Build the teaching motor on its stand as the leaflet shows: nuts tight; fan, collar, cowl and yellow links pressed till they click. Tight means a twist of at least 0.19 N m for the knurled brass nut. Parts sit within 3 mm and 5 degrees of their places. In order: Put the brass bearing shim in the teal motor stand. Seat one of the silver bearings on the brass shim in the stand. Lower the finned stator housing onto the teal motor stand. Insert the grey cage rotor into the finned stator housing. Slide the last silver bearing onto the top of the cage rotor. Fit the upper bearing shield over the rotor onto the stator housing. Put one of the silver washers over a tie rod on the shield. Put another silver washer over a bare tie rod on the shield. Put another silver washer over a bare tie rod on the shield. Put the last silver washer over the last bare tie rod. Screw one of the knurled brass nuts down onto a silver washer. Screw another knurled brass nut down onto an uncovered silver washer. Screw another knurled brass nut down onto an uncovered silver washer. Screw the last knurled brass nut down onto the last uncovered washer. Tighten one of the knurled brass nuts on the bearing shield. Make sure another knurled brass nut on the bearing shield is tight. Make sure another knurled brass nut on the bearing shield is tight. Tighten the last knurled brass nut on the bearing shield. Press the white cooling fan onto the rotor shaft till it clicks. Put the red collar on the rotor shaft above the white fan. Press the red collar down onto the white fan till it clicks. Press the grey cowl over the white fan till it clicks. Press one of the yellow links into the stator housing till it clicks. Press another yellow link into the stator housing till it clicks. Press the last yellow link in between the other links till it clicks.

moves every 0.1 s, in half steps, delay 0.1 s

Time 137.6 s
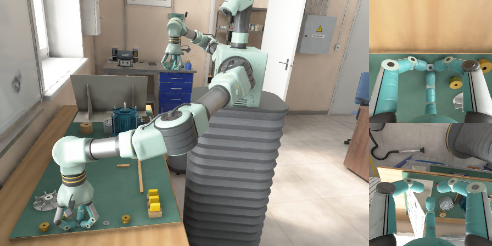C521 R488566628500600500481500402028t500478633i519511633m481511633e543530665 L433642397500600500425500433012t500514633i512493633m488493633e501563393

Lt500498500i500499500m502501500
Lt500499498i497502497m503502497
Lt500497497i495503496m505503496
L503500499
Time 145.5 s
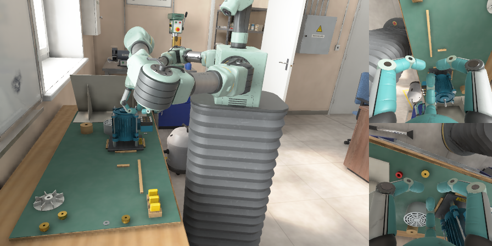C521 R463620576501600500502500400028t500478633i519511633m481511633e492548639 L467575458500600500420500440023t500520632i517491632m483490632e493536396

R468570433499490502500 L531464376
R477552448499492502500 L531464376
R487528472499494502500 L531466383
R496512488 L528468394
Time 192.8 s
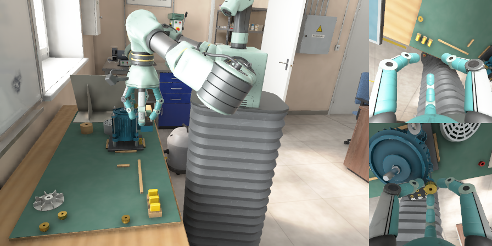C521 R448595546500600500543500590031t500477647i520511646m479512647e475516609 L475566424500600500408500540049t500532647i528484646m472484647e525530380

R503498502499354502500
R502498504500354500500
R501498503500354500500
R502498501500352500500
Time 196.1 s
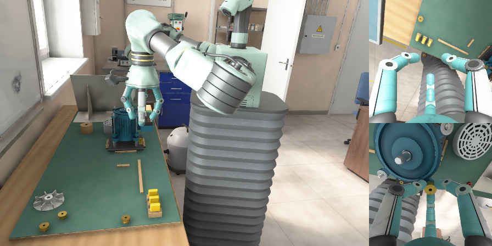C521 R448595546500600500518500598019t500483646i515509646m485509646e475516609 L475566424500600500408500540049t500532647i528484646m472484647e525530380

R502496501500648500500
R502496501500648500500
R502496501500648500500m510490494
R502496501500646500500
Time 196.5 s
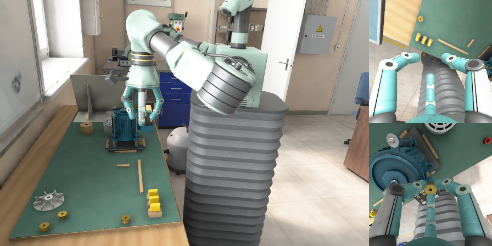C521 R448595546500600500592500540019t500483646i515509646m485509646e475518609 L475566424500600500408500540049t500532647i528484646m472484647e525530380

R502496501500646500500
R502496501500646500500
R502496501500646500500
R502496501500646500500
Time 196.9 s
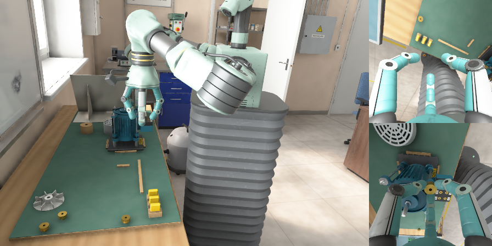C521 R448595546500600500594500467019t500483646i515509646m485509646e475520610 L475566424500600500408500540049t500532647i528484646m472484647e525530380

R502496501500646500500
R502496501500646500500
R502496501500646500500
R503496502500646500500t500509496i489494495m509491495
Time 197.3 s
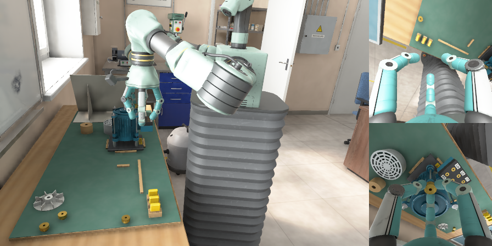C521 R448595546500600500527500404019t500483646i515508646m485509646e474525611 L475566424500600500408500540049t500532647i528484646m472484647e525530380

R503496502500624500500t500504498i495497498m504496498
R503496502500592500500t500499500i500501500m500501500
R503496502500542500500t500498500i502501500m499501500
R503496502500498500500t500498500i503502500m498501500
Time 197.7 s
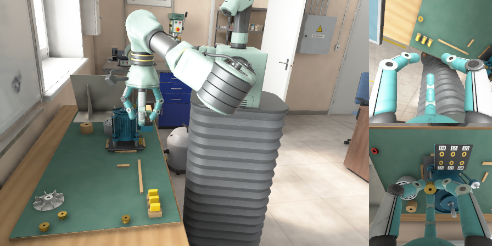C521 R448595546500600500460500408022t500481647i516509646m484510647e474529612 L475566424500600500408500540049t500532647i528484646m472484647e525530380

R503496502500446500500t500497500i503502500m497501500
R503498502500402500500i502501500e502476494
R503498502500370500500t500498500i501501500m498501500
R502498501499358502500t500498500i501501500m498501500
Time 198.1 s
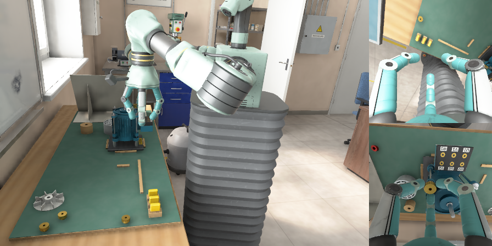C521 R448595546500600500482500402027t500478647i519510646m482511647e474527612 L475566424500600500408500540049t500532647i528484646m472484647e525530380

R503498502500354500500
R503498502500354500500i501501501
R503498502500354500500m499500500
R502496501499354502500
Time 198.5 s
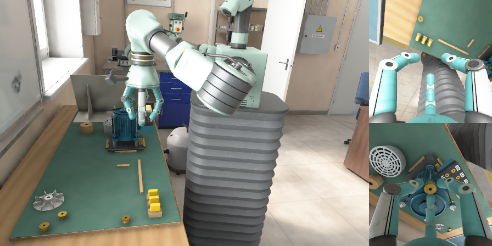C521 R448595546500600500561500421031t500476647i520511646m480512647e474522611 L475566424500600500408500540049t500532647i528484646m472484647e525530380

R502498501499354502500
R503498502500354500500
R503498502502354501500
R503496502500354500500
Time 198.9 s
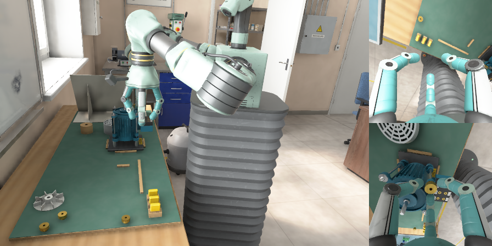C521 R448595546500600500600500506031t500476647i520512647m479512647e475519609 L475566424500600500408500540049t500532647i528484646m472484647e525530380

R503498502500354500500
R502496504500354500500
R503498502500354500500
R502498501499352502500
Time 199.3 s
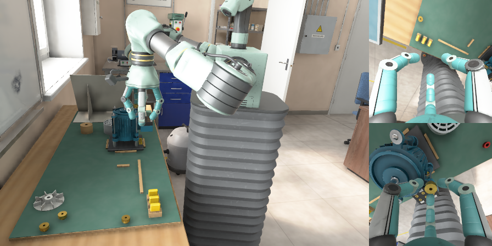C521 R448595546500600500569500572031t500476647i520512647m479512647e475517609 L475566424500600500408500540049t500532647i528484646m472484647e525530380

R502498501500352500500
R503498502500354500500
R503496502500354500500
R503498502500354500500
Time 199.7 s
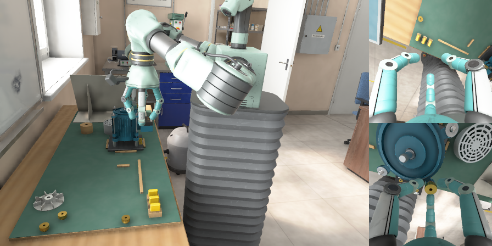C521 R448595546500600500480500598031t500476647i520512647m479512647e476514608 L475566424500600500408500540049t500532647i528484646m472484647e525530380

R502498501500354500500
R502498501500354500500
R502496501500354500500
R502498504500354500500
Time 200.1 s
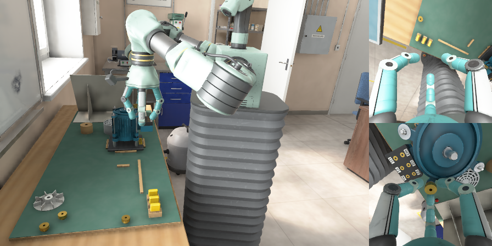C521 R448595546500600500418500558031t500476647i520512647m479512647e476513607 L475566424500600500408500540049t500532647i528484646m472484647e525530380

R502498504500354500500
R503498502500354500500t500502500i498499500m502499500
R503498502500376500500t500505500i495497500m504498500
R503498502500408500500t500505500m504498500
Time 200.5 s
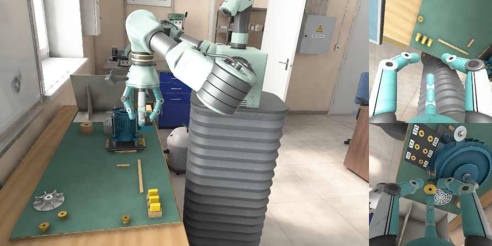C521 R448595546500600500406500466029t500477647i519511647m480511647e476511607 L475566424500600500408500540049t500532647i528484646m472484647e525530380

R503498502500448500500t500505500i495497500m505497500
R502496501500476500500t500501499i498499499m501499499
Rt500503498i494496497m505497498
Rt500507497i491494495m509496496
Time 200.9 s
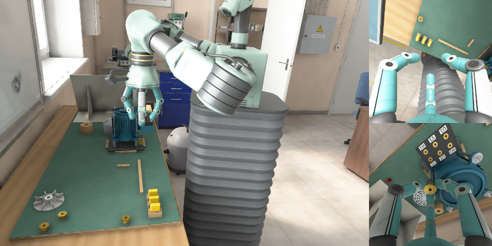C521 R448595546500600500421500438022t500481647i516510647m483509647e476511606 L475566424500600500408500540049t500532647i528484646m472484647e525530380

Rt500508497i491494495m510495496
Ri491494495
Rm508496496
hold
R502496504
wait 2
R502496504500514500500
R503496502500536500500
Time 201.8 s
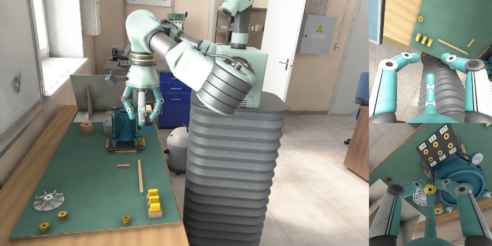C521 R448595546500600500421500438019t500482646i515509646m485509646e476511606 L475566424500600500408500540049t500532647i528484646m472484647e525530380

R503496502500576500500t500508496i490493494m509495495e499496494
R503496502500610500500i489493494m509494495
R503496502499634502500m508493495
R503496502499644502500i488494494m508492495
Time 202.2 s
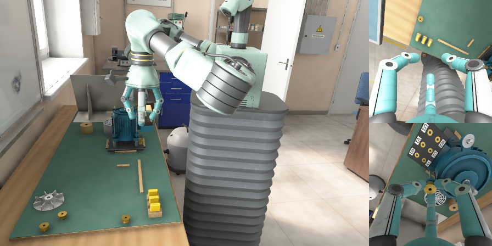C521 R448595546500600500402500479019t500482646i516508646m486510646e476510606 L475566424500600500408500540049t500532647i528484646m472484647e525530380

R503496502500646500500t500510496i486493493m510492494
R503496502500646500500m510492494
R504496501500646500500
R504496501499646502500
